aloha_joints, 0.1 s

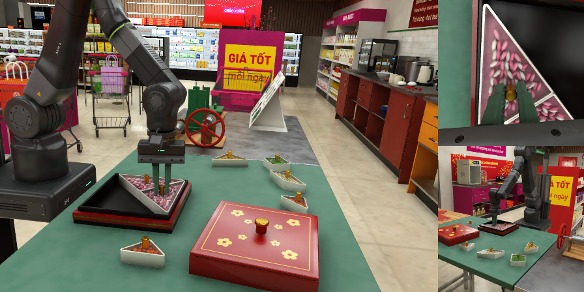R joints 8 34 103 0 44 70, 458 -122 876, 0 0 -100, -98 -21 0, 14. Torso joints 429. Base. Camera 671 -900 1238, -9 95 -29, 99 11 5
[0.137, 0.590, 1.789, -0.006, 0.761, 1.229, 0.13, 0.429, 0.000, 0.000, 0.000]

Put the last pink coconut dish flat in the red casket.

[0.135, 0.591, 1.790, -0.005, 0.759, 1.230, 0.34, 0.429, 0.000, 0.000, 0.000]
